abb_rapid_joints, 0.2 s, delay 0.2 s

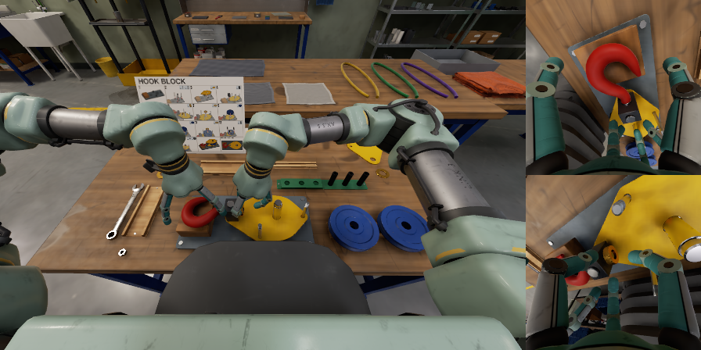R joints 89 15 -88 121 -122 93 48, 359 51 929, 0 24 -97, -86 -49 -12, 50, tips 0 -33 147, 28 17 146, -28 16 147. L joints 103 46 -101 135 -114 99 67, 353 184 941, -1 -1 -100, 99 17 -1, 142, tips 0 82 147, 71 -41 147, -70 -41 147. Torso joints 330. Base. Head 0 50. Camera 103 1 1360, 64 0 -77, 0 -100 0
T_ROB_R: MoveAbsJ [89.3,15.3,-88.2,120.8,-121.6,93.3,47.5], vmax, fine, tool0;
T_ROB_R: g_MoveTo 49.5;
T_ROB_R: Set_thumb [0.0,-33.1,147.1];
T_ROB_R: Set_index [27.9,16.6,146.4];
T_ROB_R: Set_middle [-28.4,16.3,146.8];
T_ROB_L: MoveAbsJ [103.2,46.1,-100.8,134.7,-114.1,98.8,66.8], vmax, fine, tool0;
T_ROB_L: g_MoveTo 142.1;
T_ROB_L: Set_thumb [0.0,81.6,146.7];
T_ROB_L: Set_index [70.8,-40.8,146.7];
T_ROB_L: Set_middle [-70.4,-40.5,146.6];
Set_torso [330.3];
Set_base [0.0,0.0,0.0];
Set_head [0.1,49.9];

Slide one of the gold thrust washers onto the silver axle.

T_ROB_R: MoveAbsJ [96.6,21.8,-83.5,123.9,-114.7,99.8,48.7], vmax, fine, tool0;
T_ROB_R: g_MoveTo 50.2;
T_ROB_R: Set_thumb [0.0,-33.1,147.2];
T_ROB_R: Set_index [28.3,16.7,146.5];
T_ROB_R: Set_middle [-28.6,16.3,146.8];
T_ROB_L: MoveAbsJ [107.4,48.6,-101.9,126.0,-110.7,101.1,52.6], vmax, fine, tool0;
T_ROB_L: g_MoveTo 111.3;
T_ROB_L: Set_thumb [0.0,64.7,146.9];
T_ROB_L: Set_index [53.2,-30.4,147.1];
T_ROB_L: Set_middle [-52.8,-30.4,147.0];
Set_base [0.0,0.1,0.0];
